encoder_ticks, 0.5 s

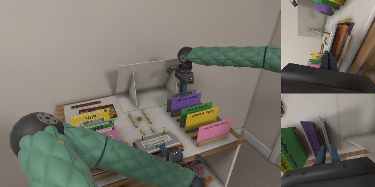R joints 109 30 -118 69 111 -79 -57, 980 -245 121, 0 0 -100, 100 0 0, 16. L joints 102 22 -128 129 5 -99 35, 706 5 45, 98 0 -17, -17 0 -98, 3. Torso joints 529. Base. Camera 151 321 702, 80 -31 -52, -37 -93 -1
3283,2390,711,2834,3313,1148,1401,16,3208,2294,597,3511,2101,922,2449,3,529,0,0,2048

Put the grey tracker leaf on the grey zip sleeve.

3282,2389,711,2834,3313,1148,1401,0,3208,2294,597,3511,2102,923,2449,16,529,0,0,2048
